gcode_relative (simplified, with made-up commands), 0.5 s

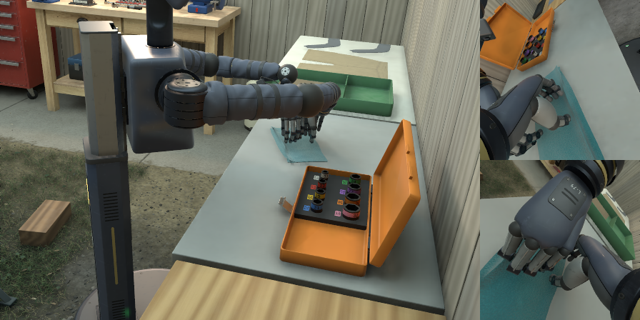R 604 125 33, 0 0 -100, 18 98 0, 45, tips 15 17 124, 21 77 125, 4 77 125, -13 78 121, -27 79 110. L 518 140 33, 0 0 -100, 17 99 0, 45, tips 15 -17 124, 21 -77 125, 4 -77 126, -12 -77 122, -28 -79 109. Base. Camera -197 -1342 726, 31 84 -44, 95 -32 5

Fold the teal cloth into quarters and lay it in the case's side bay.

T1 G91 G1 X-2.4 Y-1.1 Z-19.1 A0.0 B0.1 C0.6 S45.1
T2 G91 G1 X-1.6 Y-1.1 Z-18.3
